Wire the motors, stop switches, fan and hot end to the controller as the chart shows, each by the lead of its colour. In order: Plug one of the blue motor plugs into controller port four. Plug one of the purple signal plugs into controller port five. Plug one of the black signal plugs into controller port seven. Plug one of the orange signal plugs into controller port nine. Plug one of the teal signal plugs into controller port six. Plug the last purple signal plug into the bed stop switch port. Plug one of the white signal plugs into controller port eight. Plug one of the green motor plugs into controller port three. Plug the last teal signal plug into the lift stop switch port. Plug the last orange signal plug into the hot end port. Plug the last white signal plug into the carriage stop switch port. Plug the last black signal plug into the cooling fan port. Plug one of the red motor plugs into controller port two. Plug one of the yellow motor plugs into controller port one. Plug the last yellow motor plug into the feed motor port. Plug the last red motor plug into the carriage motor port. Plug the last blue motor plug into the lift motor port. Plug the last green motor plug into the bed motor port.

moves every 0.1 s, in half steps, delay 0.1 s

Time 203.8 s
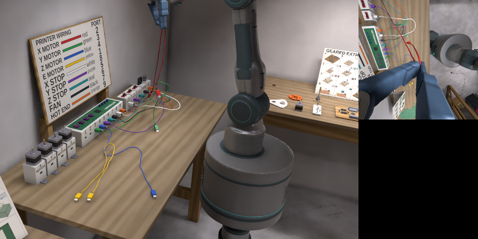C525 R489589635513599489574483435000e557541587

hold
hold
hold
hold
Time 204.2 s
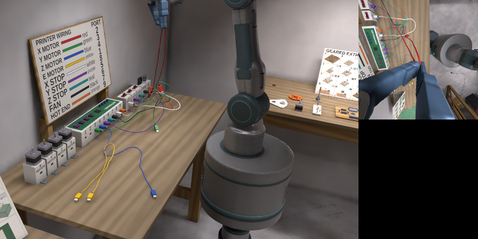C525 R489589635513599489574483435000e557541587

hold
hold
hold
hold
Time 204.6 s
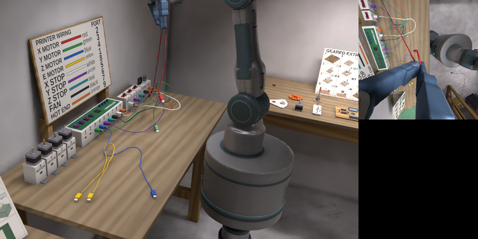C525 R489589635513599489574483435000e557541587

hold
hold
hold
hold
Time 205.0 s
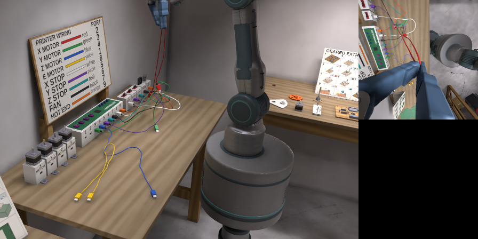C525 R489589635513599489574483435000e557541587

hold
hold
hold
hold
